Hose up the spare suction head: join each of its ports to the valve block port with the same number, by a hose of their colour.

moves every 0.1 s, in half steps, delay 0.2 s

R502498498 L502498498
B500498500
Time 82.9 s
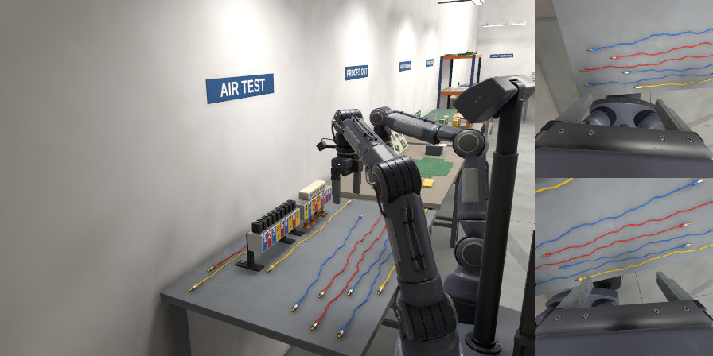C516 R598609623500600500565500576110e656568573 L554601550500600500565500576110e568565476

B501492502
B502483503
L502500502 B503475505
B504467506
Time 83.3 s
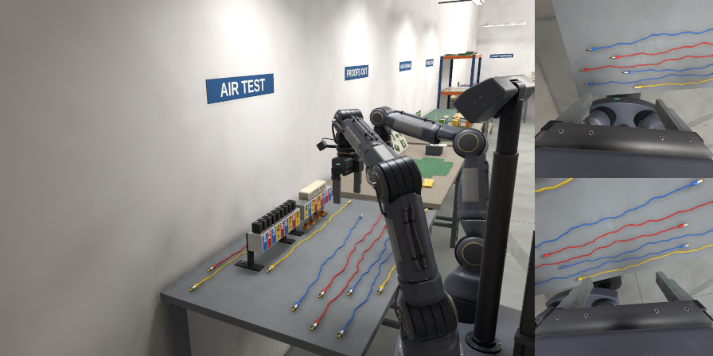C516 R598608624500600500564500576110e656568574 L555601551500600500564500577110e569565477

B504460508
B505452509
B506447510
B507443511
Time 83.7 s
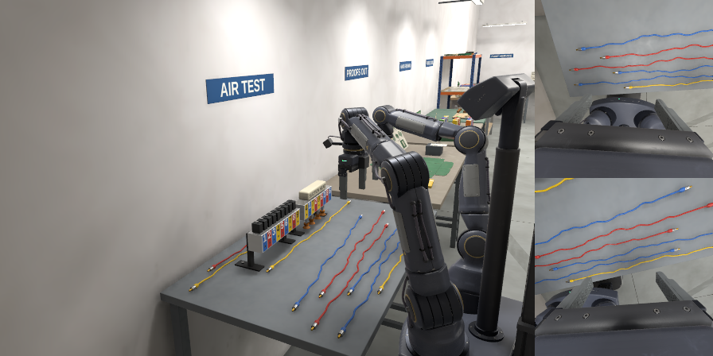C516 R604609636500600500563500578110e663568586 L562601562500600500563500578110e577565487

B507437513
B507435513
B508431513
B508431513
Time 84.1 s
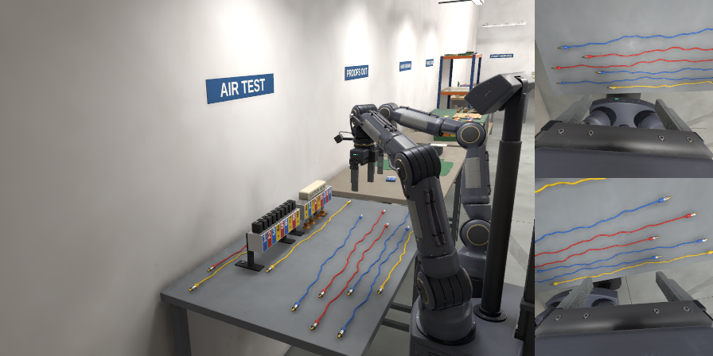C516 R614609657500600500560500580110e673568608 L574601581500600500560500580110e591565506

B508428514
R502500500 B508430514
B508431513
B508434513
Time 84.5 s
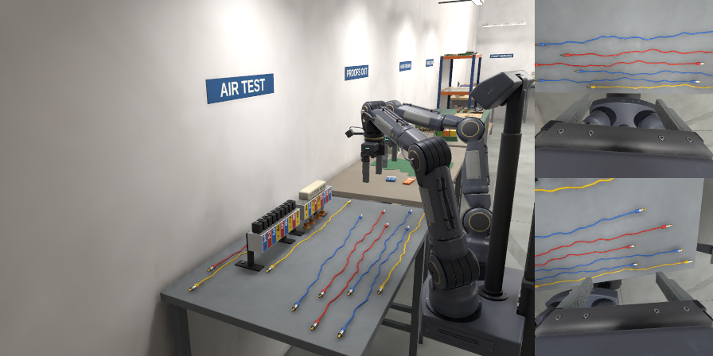C516 R624609682500600500557500582110e685568635 L588601605500600500557500582110e607565530

B507437512
B507442511
B506445510
B506451510
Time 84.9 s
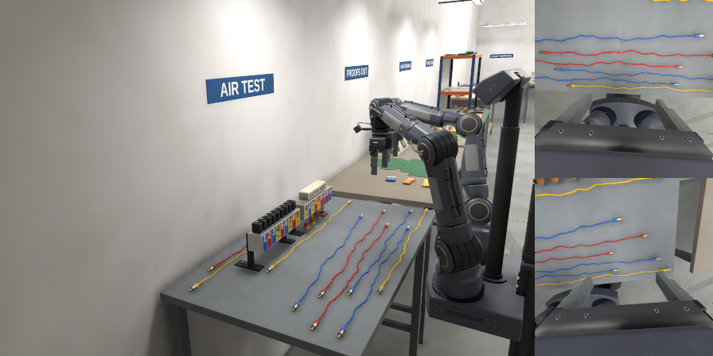C516 R633609705500600500554500584110e696568661 L599601627500600500554500584110e622565553

B505458508
B504466507
B503474505
B502481504
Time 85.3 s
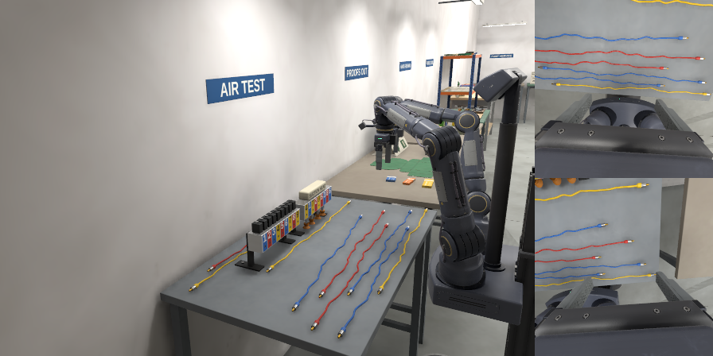C516 R638609722500600500551500586110e703568681 L607601643500600500551500586110e632565571

B501490502
hold
hold
R495510503502508502460 L491510496500496502460
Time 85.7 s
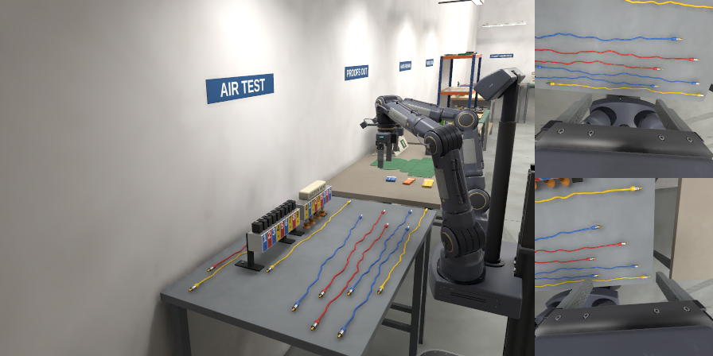C516 R640609728500600500551500586110e705568689 L609601648500600500550500586110e636565578

R489524515504516501460 L483522497499490504460
R480538523508524500460 L471534496499484506460
R472548524511530502500 L461542492500480508500
R471552527511534504500 L457548489500476510460
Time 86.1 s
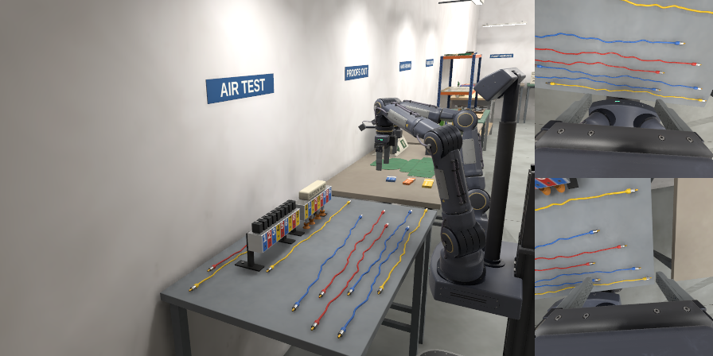C516 R638612730500600502557499582110e705568689 L606604648498600499546502589110e636565578

R471554527511534504460 L455552489501474512460
R469554529511536504460 L453554492501474512460
R469552529511536504460 L453552492500474510460
R471552529511534504460 L453552492500474510470
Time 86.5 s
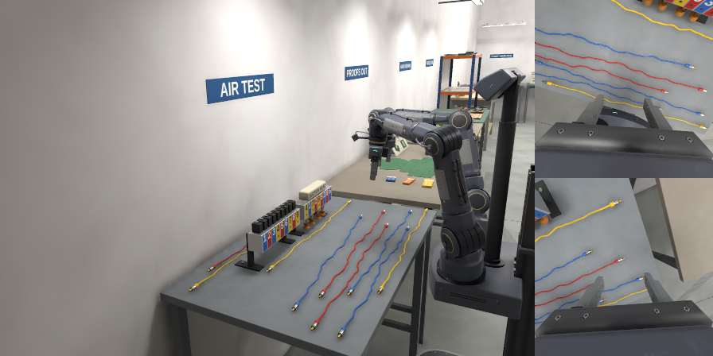C516 R631624736500600510576494565070e700569690 L596615646491600498529504596061e635565576

R473552528511534504470 L453552490501474512500
R471552529511534504500 L453554490501474512500
R471552529511534504500 L453552490500476510500
R471554529513534501500 L451554490500474510500
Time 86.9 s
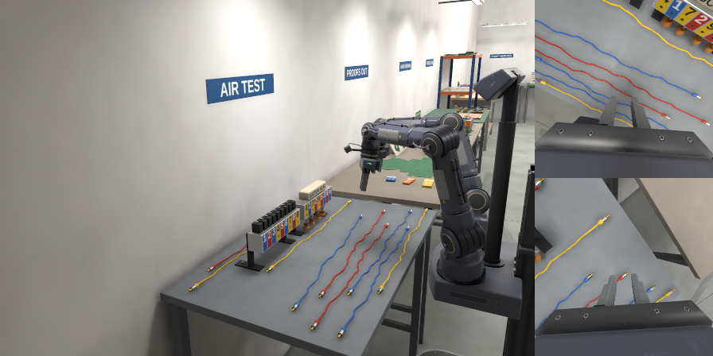C516 R625636743501598518590492542024e692570692 L586627645483599495510506599024e634566578

R472552531513534501500 L453552490501474512500
R470552531511536504500 L453550490501474512500
R472550531511536504500 L449546491501476512500
R470550531511534504500 L446546489500474510500
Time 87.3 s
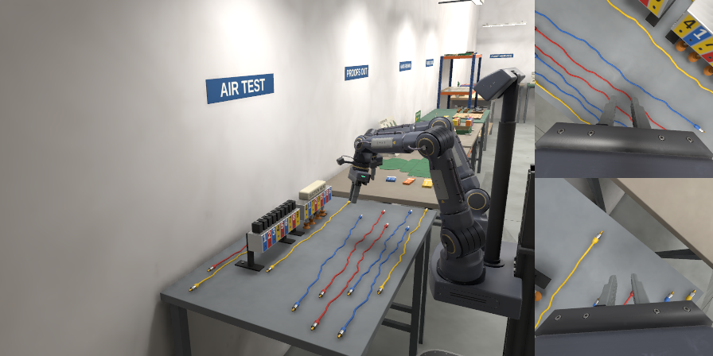C516 R618648749505597525598490517024e682574694 L575639643477597491490506599024e631567582

R468546531511534504500 L446544489500474510500
R466544532511534504500 L446540489501476512500
R466544534513534503500 L442540488501474512500
R466542534511534502500 L442538488500474510500
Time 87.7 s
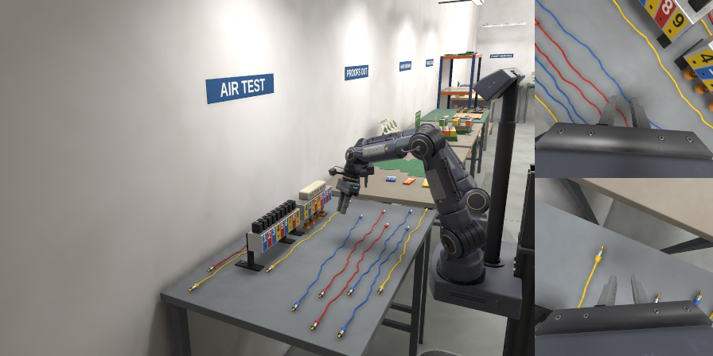C516 R611659757510595531599493489024e669581695 L563649641472595486470505595024e628569589

R467542536511534502500 L442536488498476511500
R467542536511534504500 L446532489498478511500
R468538531511532504500 L453526490500480510500
R474528524509524502500 L463520491502484508500
